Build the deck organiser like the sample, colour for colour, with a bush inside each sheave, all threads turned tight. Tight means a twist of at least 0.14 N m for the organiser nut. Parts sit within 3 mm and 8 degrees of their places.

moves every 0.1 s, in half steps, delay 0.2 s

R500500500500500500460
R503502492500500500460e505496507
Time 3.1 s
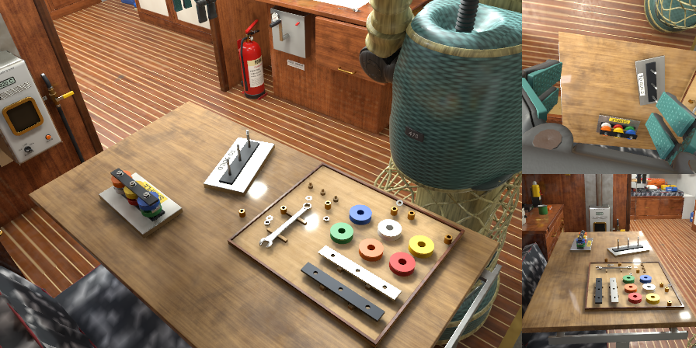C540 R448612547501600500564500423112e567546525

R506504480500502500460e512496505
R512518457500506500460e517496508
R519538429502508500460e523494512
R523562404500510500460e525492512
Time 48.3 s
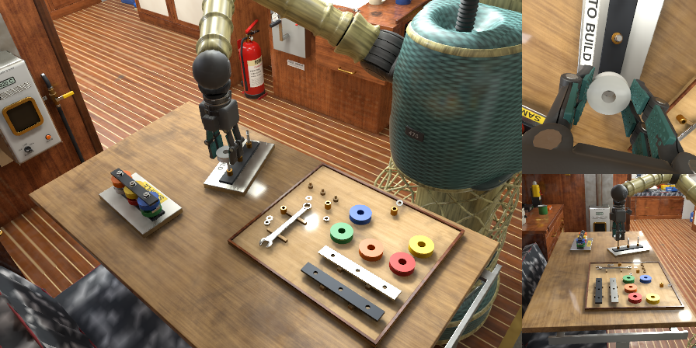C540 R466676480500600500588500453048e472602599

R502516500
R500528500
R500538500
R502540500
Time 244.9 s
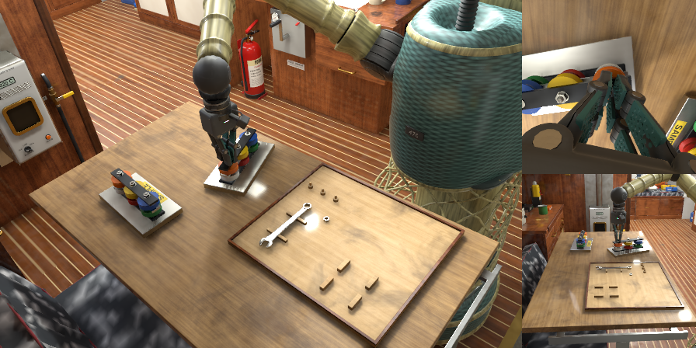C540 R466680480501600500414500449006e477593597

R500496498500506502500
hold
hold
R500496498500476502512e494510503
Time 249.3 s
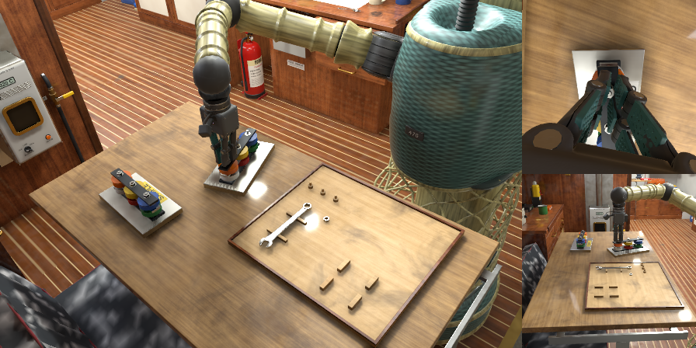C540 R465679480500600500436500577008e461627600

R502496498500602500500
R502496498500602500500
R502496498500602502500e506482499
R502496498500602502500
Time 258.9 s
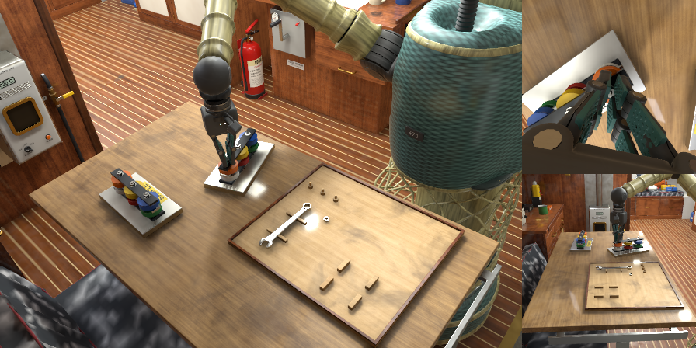C540 R466680480500600500405500470008e477593596

R502496498500450500500e487520507
R502498500500424500500
R500502500500402500500e479536510
R500502500500392500500
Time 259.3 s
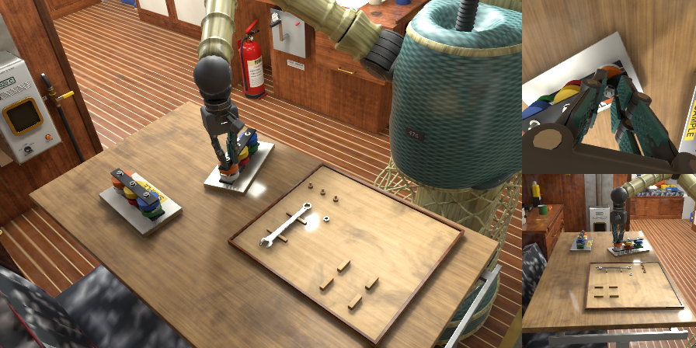C540 R466679480500600500415500447018e475596597

R500500500500392500500e481536506
R500500498500392498500
R500500500502392498500e483534504
R500500500500394500500
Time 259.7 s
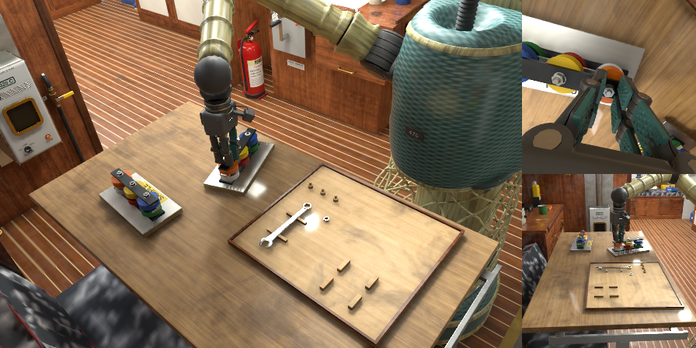C540 R466680480500600500478500402018e471604599

R502500500500396500500e485530505
R502498498500398500500
R500502498502396500500e486528499
R500500500500396500500
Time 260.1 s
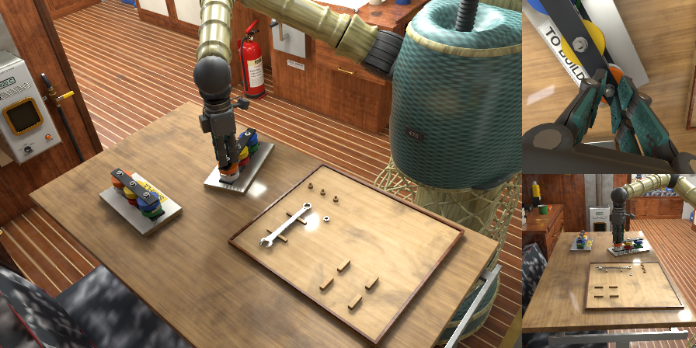C540 R466679480500600500554500416018e468610600

R500500500500398498500e490526503
R502498500500398500500
R502500498500396500500e490524499
R502500498500396500500
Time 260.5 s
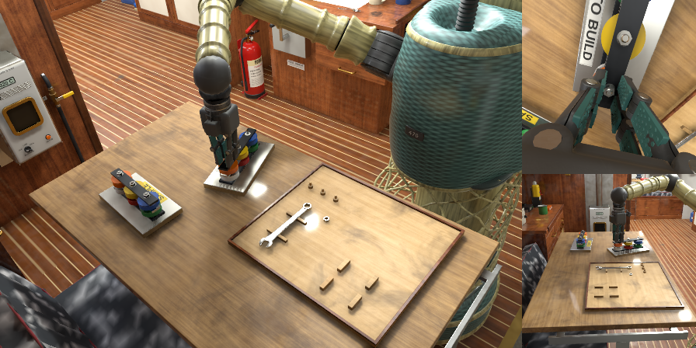C540 R466680480500600500598500478018e466615600

R500502500502398500500e490524499
R500500500500398500500
R500500500500398500500
R500498500500398500500e492522499
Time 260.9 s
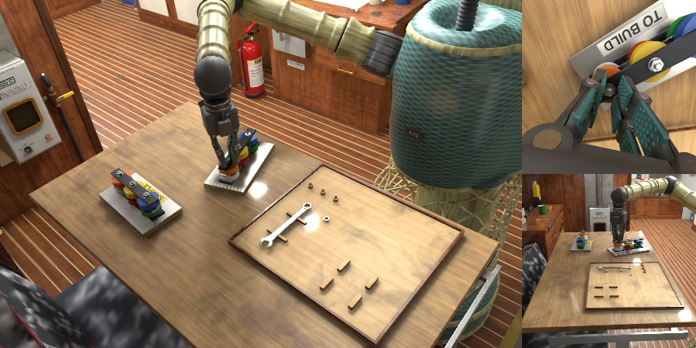C540 R466680480500600500585500553018e464620600

R502500500500396500500
R500502500500396498500
R502500500502398500500e494516499
R502498498502398500500
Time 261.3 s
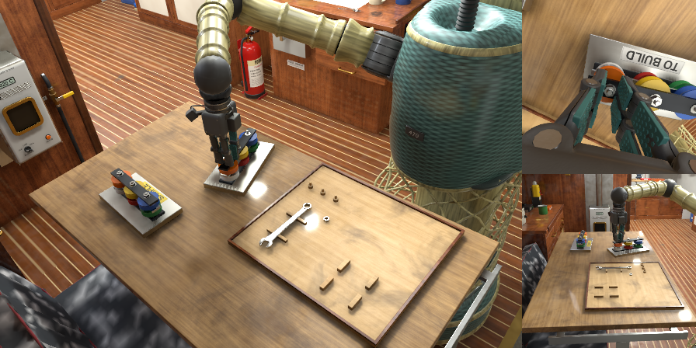C540 R466680480500600500523500597018e462624601

R500500498500398500500e494518499
R500500500500396500500
R500498500500396500500e494520499
R502498498500398498500
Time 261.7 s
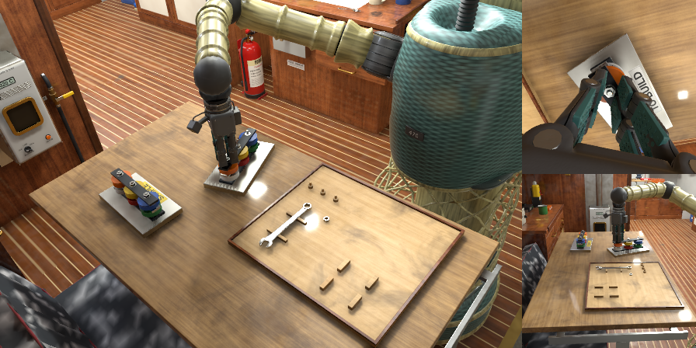C540 R466680480500600500449500586018e461627600

R500500498500398498500e494518497
R500500500500428500500
R502500500500470500500
R502500500500494500500
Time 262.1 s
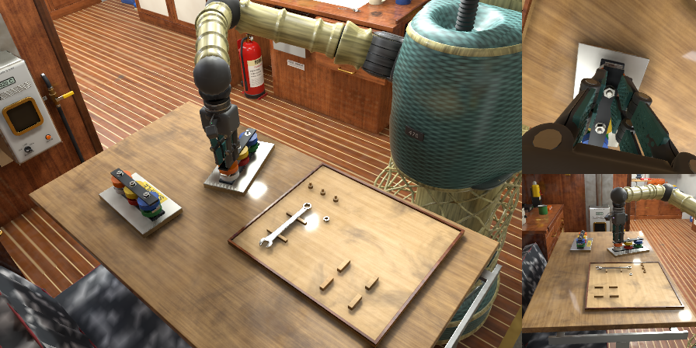C540 R466680480500600500404500528018e460631600

hold
R500500500500502500482
R500498500500520500500
R500498500500546500500
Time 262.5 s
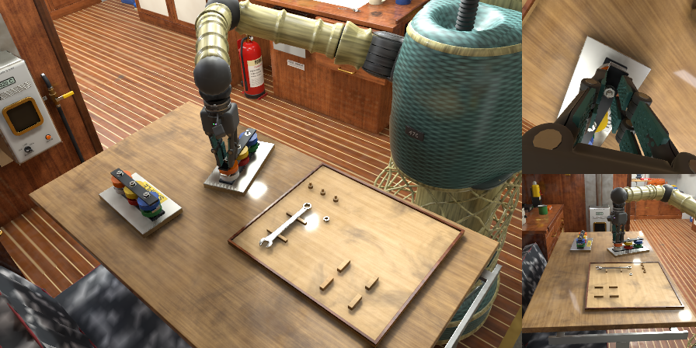C540 R466680480500600500402500522018e460631600

R500498498500574502500e502492498
R500498498500592502500
R500498498500602500500e504486500
R500498498500604500500
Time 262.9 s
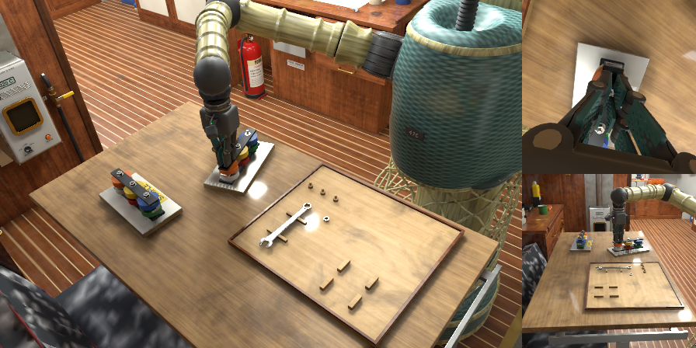C540 R466680480500600500420500559006e461629600

R500498498500604502500e506482503
R500498498500604502500
R500498498500604502500e506482501
R500498498500604502500
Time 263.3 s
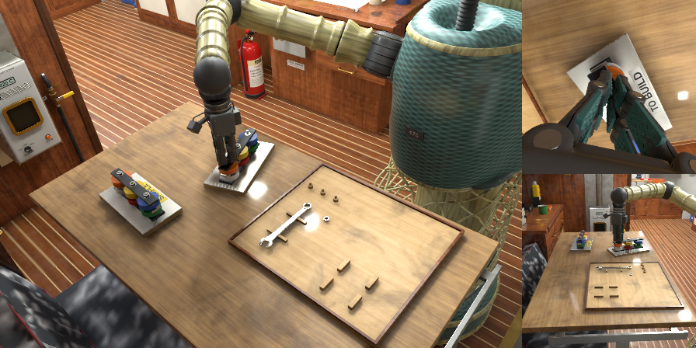C540 R466680480500600500484500599006e462625600

R500498498500604502500e506484501
R500498498500602502500
R500498498500602502500e506482501
R500498498500604502500
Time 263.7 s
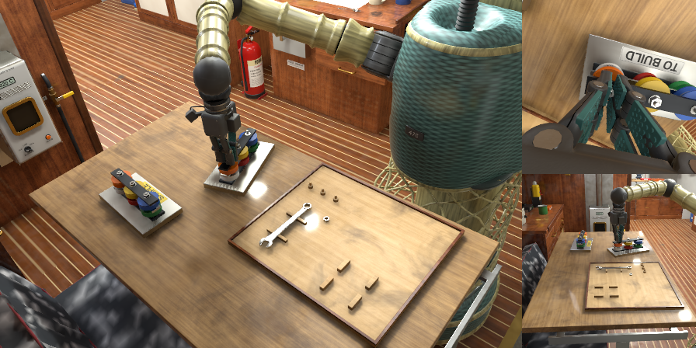C540 R466680480500600500559500581006e463621600

R500498498500604502500e508478499
R500498498500604502500
R500498498500604502500e508478499
R500498498500604502500
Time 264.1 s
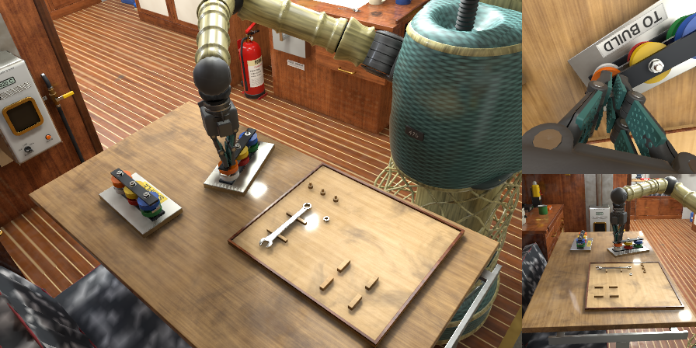C540 R466680480500600500599500517006e465617600

R500496498500604502500e510476499
R500496498500602502500
R500496498500602502500e510476497
R500496498500592502500
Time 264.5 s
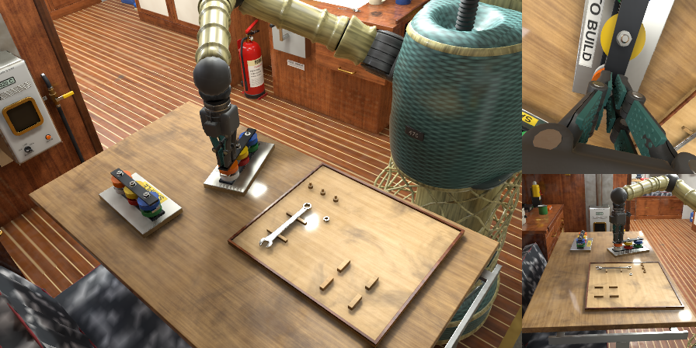C540 R466680480500600500582500442006e467612600

R500496498500576502500
R500496498500556502500e506486499
R500496498500540502500
R500496498500522502500
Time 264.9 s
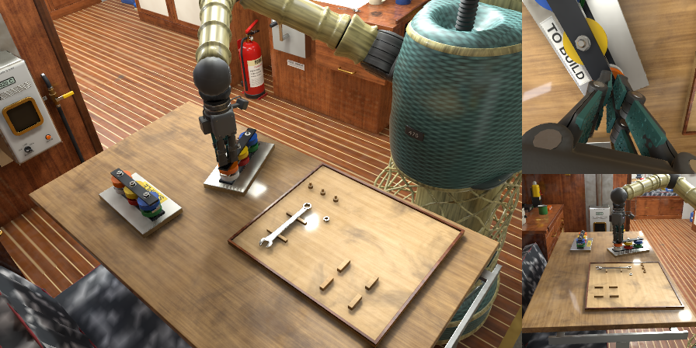C540 R466680480500600500532500405006e469608599

R500496498500508500500
hold
hold
R500496498500512502500
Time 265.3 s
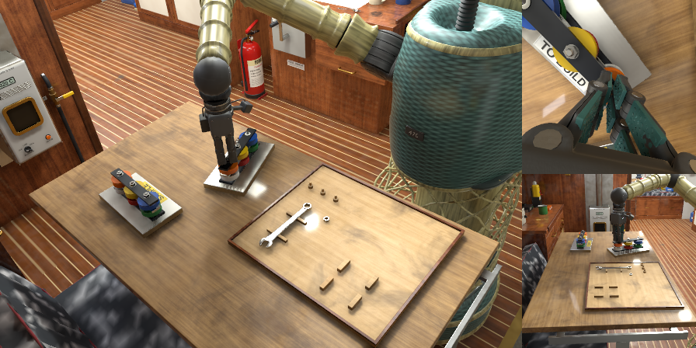C540 R466680480500600500518500402006e469607599

R500496498500526502500
R500496498500542502500e506488499
R500496500500556502500
R500496500500552502500
